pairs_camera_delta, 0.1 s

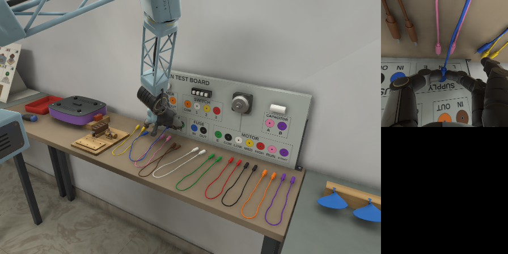R -100 -9 1199, 11 35 93, -94 -28 21, 4, tips 0 -17 158, 30 93 177, 0 11 162, -30 92 177. Camera 601, 2 -89 -45

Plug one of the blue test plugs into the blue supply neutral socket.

position x=-3 y=+4 z=-6 grip=-4 thumb thumb_x=+0 thumb_y=+10 thumb_z=-6 index index_x=+0 index_y=-3 index_z=+2 middle middle_x=+0 middle_y=-18 middle_z=-12 ring ring_x=+0 ring_y=-1 ring_z=+0
